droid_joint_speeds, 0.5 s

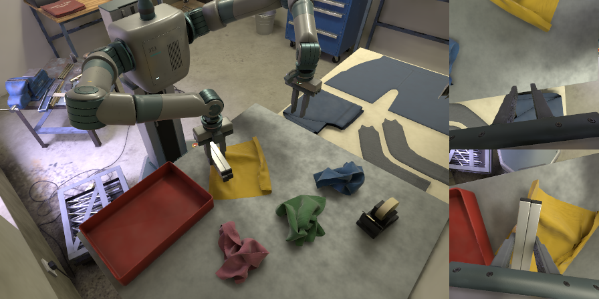R joints 108 32 -112 107 -79 74 -91, 582 -146 83, 1 0 -100, 32 95 1, 41. L joints 115 33 -123 90 -68 73 -43, 666 236 118, 0 0 -100, -100 -1 0, 32. Torso joints 659. Base. Camera 1134 -585 887, -51 45 -73, 70 71 -5

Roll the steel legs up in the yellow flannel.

[-0.02, 0.22, -0.06, 0.21, -0.13, -0.03, -0.50, 0.99, 0.00, 0.00, 0.00, 0.00, 0.00, 0.00, 0.00, 0.75, 0.000, 0.000, 0.000, 0.000]
